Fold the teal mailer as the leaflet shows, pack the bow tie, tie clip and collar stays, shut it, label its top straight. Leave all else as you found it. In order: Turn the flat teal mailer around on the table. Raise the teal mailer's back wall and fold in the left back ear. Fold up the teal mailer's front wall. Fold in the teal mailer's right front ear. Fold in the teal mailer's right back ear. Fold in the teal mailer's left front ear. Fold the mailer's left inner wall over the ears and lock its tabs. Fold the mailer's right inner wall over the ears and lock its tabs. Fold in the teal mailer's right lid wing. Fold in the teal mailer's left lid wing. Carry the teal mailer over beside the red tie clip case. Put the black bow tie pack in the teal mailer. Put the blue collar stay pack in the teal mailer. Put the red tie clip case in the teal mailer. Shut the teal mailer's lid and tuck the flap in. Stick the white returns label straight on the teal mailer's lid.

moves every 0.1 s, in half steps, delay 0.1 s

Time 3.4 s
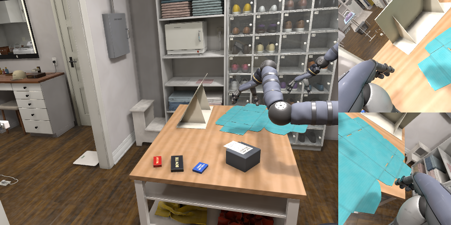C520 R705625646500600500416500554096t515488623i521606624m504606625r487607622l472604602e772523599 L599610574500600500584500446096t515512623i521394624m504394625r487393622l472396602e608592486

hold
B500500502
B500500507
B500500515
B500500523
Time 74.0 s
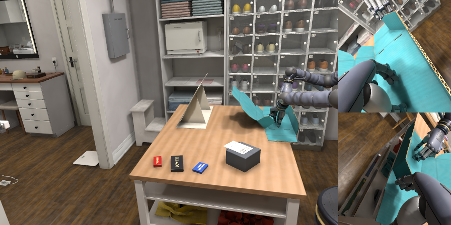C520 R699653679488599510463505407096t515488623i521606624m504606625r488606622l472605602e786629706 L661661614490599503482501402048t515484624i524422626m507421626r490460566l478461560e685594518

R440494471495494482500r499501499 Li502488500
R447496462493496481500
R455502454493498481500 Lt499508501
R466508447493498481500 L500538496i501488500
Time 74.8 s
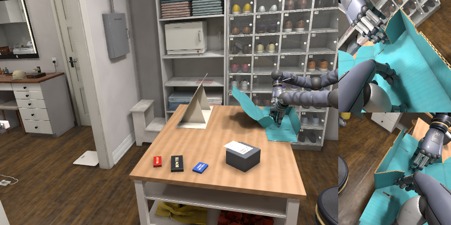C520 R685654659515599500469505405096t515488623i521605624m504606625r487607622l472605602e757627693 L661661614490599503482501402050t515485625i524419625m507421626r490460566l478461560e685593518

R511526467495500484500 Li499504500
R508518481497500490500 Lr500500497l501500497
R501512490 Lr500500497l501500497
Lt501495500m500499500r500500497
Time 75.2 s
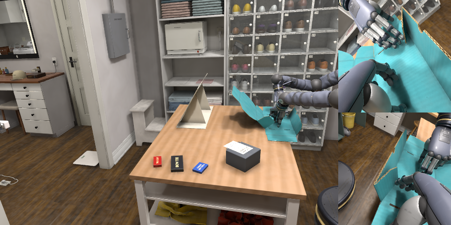C520 R689658652524597497469505405096t515488623i521605624m504606625r487607622l472605602e755630690 L661662614490599503482501402048t515485624i524419625m507425625r490460563l479461557e685593518

Lt501496500i500503500m500498500r500499498l500499498
Lt501497500
Lr500499501l500499501
Ri500501499 Ll500500502
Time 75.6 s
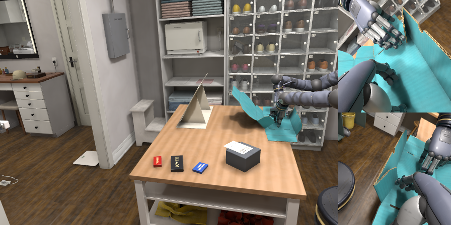C520 R689658652524597497469505405096t515488623i521606624m504606625r487607622l472605602e755630689 L661662614490599503482501402049t515485624i524419625m507423625r490459561l479460555e685593518

R496504504 Lt501495500
R491502511502500502500 Ll500501500
R488498525504500506500i500499501 Lm500501500r500500499l500500499
R480492547505500514500i500496502 Lt501494500i500504500
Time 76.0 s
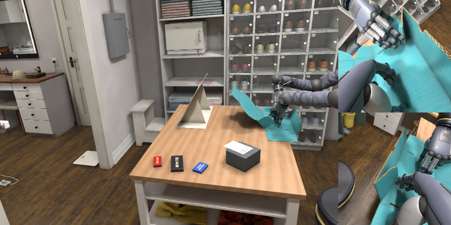C520 R688658653523597498469505405096t515488623i521607623m504606625r487607622l472605602e755630690 L661662614490599503482501402049t515485624i524419625m507423625r490459562l478460556e685593518

R479490567506500521500
R488492583506500521500i500498501
R501498590507502517500i500502500
R511502593505506512500 Lt500495500i500503501
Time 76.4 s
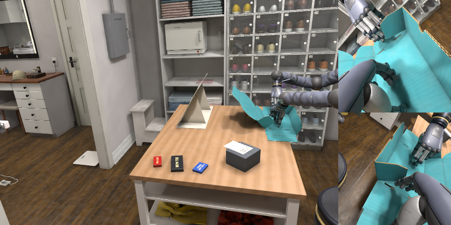C520 R686655669509600503468505406096t515488623i521604625m504606625r487607622l472605602e759627695 L661662614490599503482501402049t515485624i524419625m507424625r490459561l478460555e685593518

R511506589503510508500i500502499 Lt500496500m500499500
R490504579502518502500
R465500568500526496500
R443498558501532492500 Lr500500501
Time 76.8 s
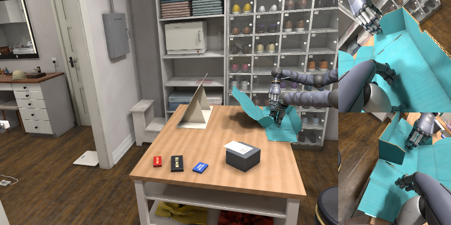C520 R686655687504600504457505410096t515488623i521606624m504606625r487607622l472605602e766625701 L661662614490599503482501402049t515486624i524420625m507423625r490459561l478460555e685594518

R432498551501534490500 Lt501495500
R423504540501536490500 Lr499500500
R418510528501536492500 Lm500501500r500500499
R414514518501534492500
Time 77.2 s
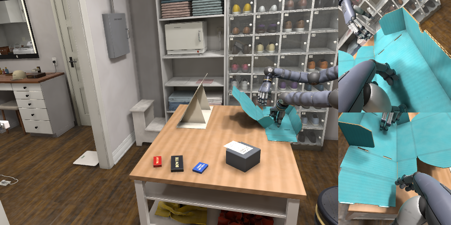C520 R673655697512599501436509424096t515488623i521606624m504606625r487607622l472605602e755619698 L661662614490599503482501402049t515485624i524420625m507423625r490459562l478460555e685594518

R417518510502530494500
R436516503502522496500
R460512501502514496500
R478508502502508498500 Lm500499500
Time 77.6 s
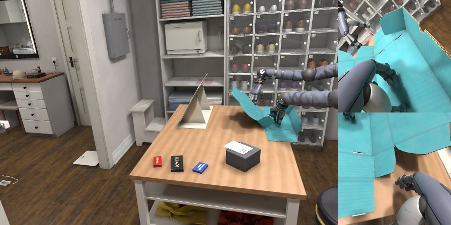C520 R659657698516599499423512438096t515488623i521606624m504606625r487607622l472605602e741610689 L661662614490599503482501402049t515485624i524419625m507424625r490459561l478460555e685594518

Lt500496500
Lr500500501
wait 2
Lt500495500
R496506500
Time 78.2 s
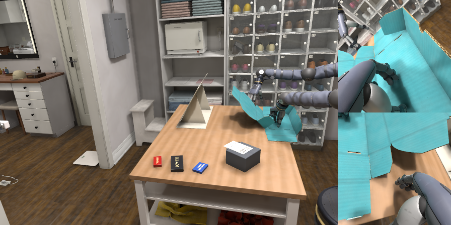C520 R657657698516599500421513439096t515488623i521606624m504606625r487607622l472605602e739608688 L661662614490599503482501402049t515485624i524420625m507423625r490459562l478460555e685594518

Lr500500499
hold
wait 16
R492506495
R493508487498500500500
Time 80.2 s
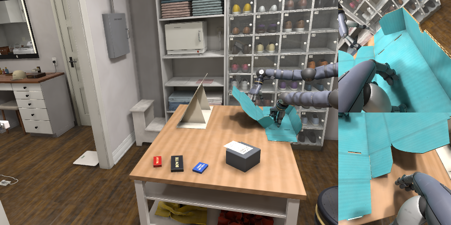C520 R658657698516599500421512439096t515488623i521606624m504606625r487607622l472605602e739608688 L661662614490599503482501402049t515485624i524420625m507423625r490459561l478460555e685594518

R490514473
R489514463500498500500
R497506466502490502500
R508494479504482504500
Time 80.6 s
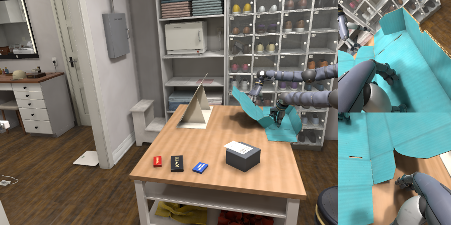C520 R657659693516599499422512439096t515488623i521606624m504606625r487607622l472605602e740611687 L661662614490599503482501402049t515485624i524420625m507423625r490459561l478460555e685594518

R519484491504474506500
R524478496503470508500
R527478492505468508500
R523480488505468510500
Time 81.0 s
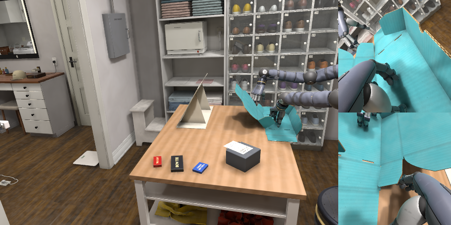C520 R661655689510599505433510426096t515488623i520606624m504606625r487607622l472605602e744615690 L661662614490599503482501402049t515485624i524420625m507423625r490459561l478460555e685594518

R520480479505470512500i501500500
R514482471505472514500
R509486461503472516500i502500500
R504492454503474518500
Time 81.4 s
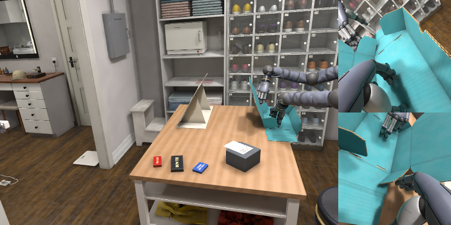C520 R666650685498599511450508414096t515488623i520605624m504606625r487607622l472605602e750619694 L661662614490599503482501402049t515485624i524420625m507423625r490459561l478460555e685594518

R498498448505484518500i501500500
R494504441507494519500i501499500e522524502
R487512433508502521500i499500500
R483520437510508521500i499501500 Lt500493500i500502500m500501500
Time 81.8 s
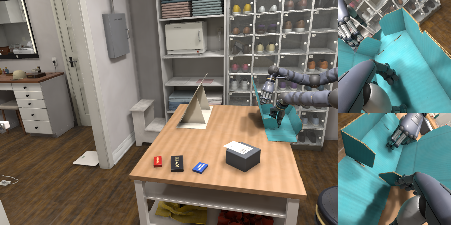C520 R666648675482597513460505408096t515488623i522605624m503605626r487607622l472602604e755624694 L661662614490599503482501402050t515487624i524421625m507423625r490459561l478460555e685594518

R478532444510510523500m500502500r501503499 Lr500499499l501500499
R475538454510512521500m500501500r501504498
R478534468507510517500r501504498
R483524481505506510500r500502499 Lt501495500
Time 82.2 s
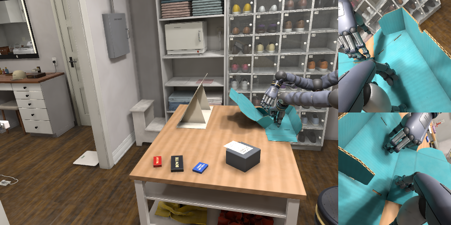C520 R662653662468592523452506412096t515488623i521606624m504606626r488606622l471604602e758631691 L661662614490599503482501402049t515485624i523420625m507424625r490459560l479460555e685593518

R488514493504504504500 Lm500499500
R492508499r499499501 Lt500496500r499500501l500500501
Li500503500
hold
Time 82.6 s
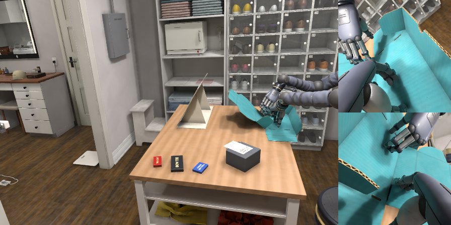C520 R661655660464589527449505414096t515488623i521606624m504606625r488608621l471604602e759633690 L661662614490599503482501402049t515485624i523419625m507423625r490459560l479460555e685593518

Ll500500501
Lt501495500
R498502506498498498500t500508501i500488501m500492500r500491500l501494503 Lm500501500
R501500514496496494500t500511501i500484501m500488500r500488500l501491505 Ll501500499
R508494527495494488500t500513501i500486501m500488500 Lr500500499
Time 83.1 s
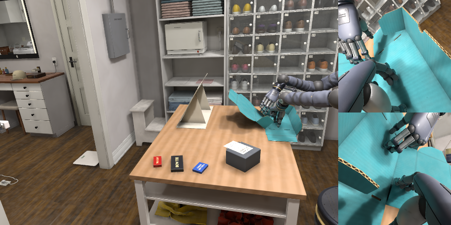C520 R661655660464590526450505414096t515490624i521603625m504605625r487605622l472604603e759633690 L661662614490599503482501402049t515485624i523419625m507423625r490459561l478460556e685593518

R519488540491490481500t500512500i500488500m500488500r500489500l500495503
R522480552488488477500t500512500i500488500m500488500r500489500l500491503
R517474562488488475500t500512500i500489500m500488500r500489500l500489503 Lm500499500
R505468561490488477500t500512500i500488500m500488500r500489500l500487501 Lt500496500
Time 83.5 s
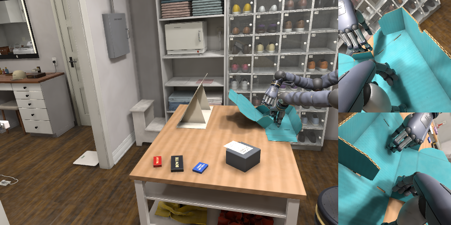C520 R666652668474595519457506410066t515506624i521584626m504589625r487590622l472593608e759628694 L661662614489599503482501402049t515485624i523419625m507424625r490459561l479460555e685593518

R492460558490492477500t500511500i500488500m500488500r500488500l500492499 Li500503501r500500501l500500501
R485454535490492477500t500510500i500495500m500488500r500488500
R488452501488488477500t500509500i500494500m500493500r500489500l500493499 Lt500495500
R488458471488486479500t500504500m500495500r500494500l500495500 Lm500501500
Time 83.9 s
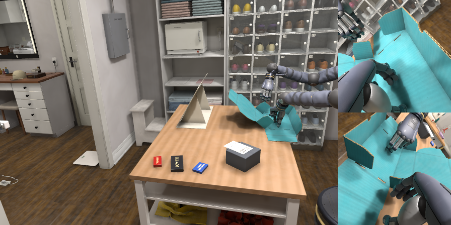C520 R667643678489599509464504407038t515519624i521570626m504574626r487575622l473578609e751618695 L661662614490599503482501402049t515486624i523420625m507423625r490459561l479460555e685593518

R486464453487488481500t500503500m500496500r500496500l500495500 Lr500500499l500500499
R484478445491492485500t500501500m500499500l500496500
R480492440t500507498i500496499m500498499
R480500448498498498500t500502500i500499500m500499500
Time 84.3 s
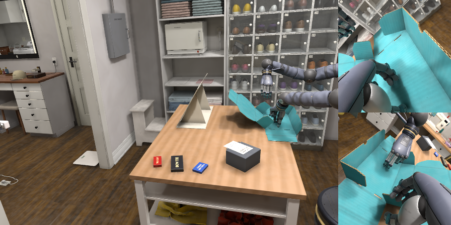C520 R666634669501600500473500404029t515524625i521567626m504568626r487568622l473572609e741611689 L661662614490599503482501402049t515485624i523420625m507424625r490459561l478460555e685594518

R483504465i500501500m500499500 Lm500499500l501500500
R487504483 Lt500496500
R492504495 Lr500500501l501500501
hold
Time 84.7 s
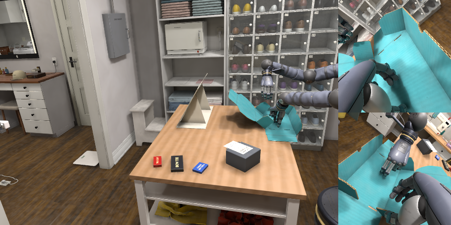C520 R664634660502600499474500403026t515526624i521567625m504567625r487568622l473570609e738611685 L661662614490599503482501402049t515485624i523420625m507423625r490459561l479460555e685594518

hold
R494514502 Lt500495500
R494522502500500498500
R492534501 Lr500500499
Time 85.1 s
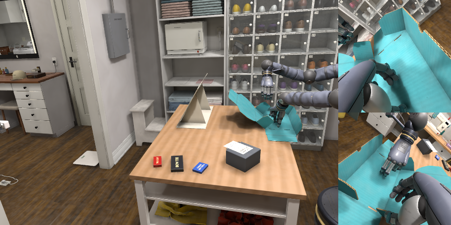C520 R664635660502600499474500403026t515526624i521567625m504567625r487568622l473570609e738612685 L661662614490599503482501402049t515485624i523420625m507423625r490459562l479460556e685594518

R492544503 Ll500500499
R492550503
R492550503
R492548501500500498500
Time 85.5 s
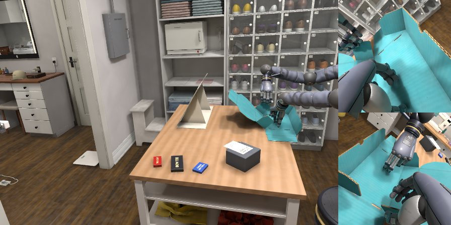C520 R663643660503600499474500403026t515526624i521567625m504567625r487568622l473570609e739615684 L661662614490599503482501402049t515485624i523420625m507423625r490459561l478460555e685594518

R494546502
R494538502
R494526504
R494516504
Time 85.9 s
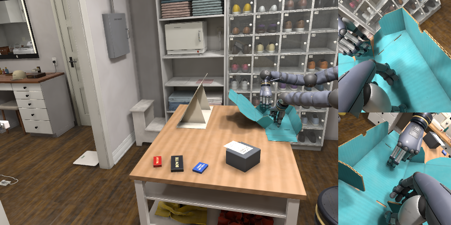C520 R663651660503600499474500403026t515526624i521567625m504567625r487568622l473570609e740618683 L661662614490599503482501402049t515485624i523420625m507423625r490459561l478460555e685594518

R494508502
hold
hold
Rt500504500i500495500m500496500r500495500l500496500
Rt500505500m500495500r500494500l500495500
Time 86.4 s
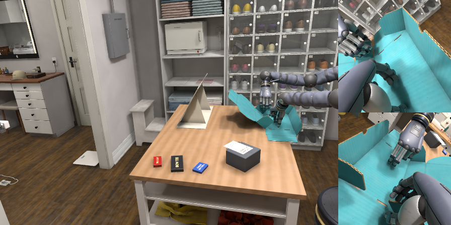C520 R663652660503600499474500403026t515526624i521567625m504567625r487568622l473570609e740618683 L661662614490599503482501402049t515485624i523420625m507423625r490459561l478460555e685594518

Rt500505500i500494500m500495500r500494500l500495500
Rt500505500i500494500m500495500r500494499l500495500
Rt500505500i500494500m500495500r500494500l500495500
Rt500505500i500494500m500495500r500494500l500495500
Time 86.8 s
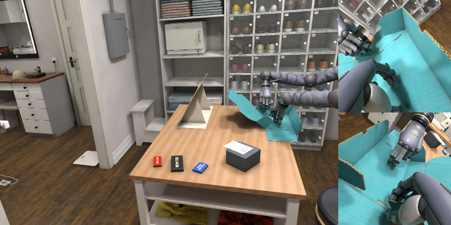C520 R663652660503600499474500403013t515532625i521560626m504561625r487560622l473564609e740618683 L661662614490599503482501402049t515485624i523420625m507423625r490459561l478460555e685594518

Rt500505500i500494500m500495500r500495500l500495500
Rt500505500i500494500m500495500r500494500l500495500
Rt500505500i500495500m500495500l500495500
Rt500502499i500498499m500499499r501498499l500493500
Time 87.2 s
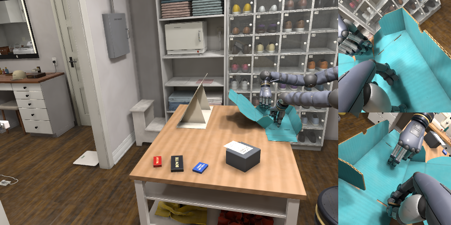C520 R663652660503600499474500403002t515537625i521553626m504555626r487555623l472557609e740618683 L661662614490599503482501402049t515485624i523420625m507423625r490459561l478460555e685594518

Rt501512495i500494497m500498498r501496498l500494500
Rt502522490i499489494m500496497r501495498
Rt504530486i499488494m500494497l501498499
Rl501497499
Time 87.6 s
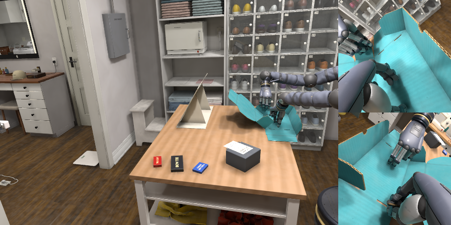C520 R663652660503600499474500403000t515538624i521550625m504553624r487554622l472553610e740618683 L661662614490599503482501402049t515485624i523420625m507423625r490459561l478460555e685594518

Rt504528488i499486494m500494498r501495498l502497499
Rm501494497
hold
Rm501493497r501494497
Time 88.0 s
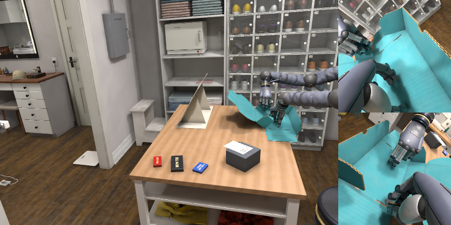C520 R662652660503600499475500403000t515539624i527548625m504553624r487554622l472553610e740618682 L661662614490599503482501402049t515485624i523420625m507423625r490459561l478460555e685594518

hold
hold
R500508498500508502500
R503512490503514508500i493488493r501495498l503497499
R507516485505522512500
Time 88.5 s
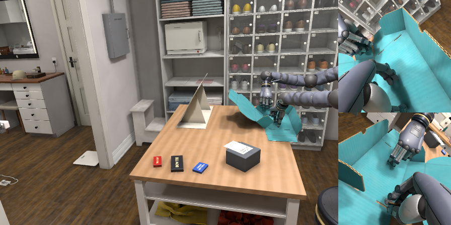C520 R663652659501600500472500404000t515539624i527548625m504552624r488553622l472553610e741619683 L661662614490599503482501402049t515485624i523420625m507423625r490459561l478460555e685594518

R510520481505526514500
R510526481505530514500
R507528483505532512500t506527488r500496498
R507532483505532508500
